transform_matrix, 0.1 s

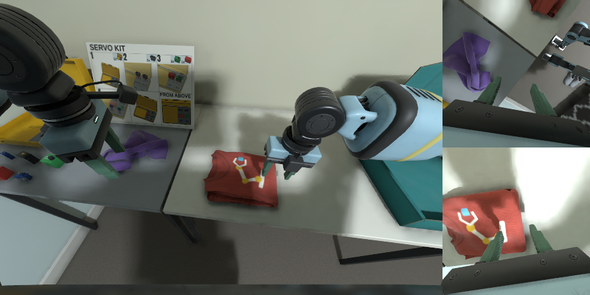R 456 -157 55, 0 7 -100, -12 -99 -7, 54. L 422 230 164, 1 1 -100, -97 -26 -1, 62. Base. Head 0 49. Camera 232 0 422, 66 0 -75, 0 -100 0
right matrix: 0.992 -0.123 -0.003 0.456 -0.122 -0.990 0.072 -0.157 -0.012 -0.071 -0.997 0.055; gripper: 0.054
left matrix: 0.258 -0.966 0.013 0.422 -0.966 -0.258 0.006 0.230 -0.002 -0.014 -1.000 0.164; gripper: 0.062
base: 0.000 0.000 0.000
head: 0.000 0.850

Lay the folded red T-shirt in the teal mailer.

right matrix: 0.993 -0.122 -0.003 0.456 -0.122 -0.990 0.073 -0.157 -0.012 -0.072 -0.997 0.052
left matrix: 0.258 -0.966 0.013 0.422 -0.966 -0.258 0.006 0.230 -0.003 -0.014 -1.000 0.164
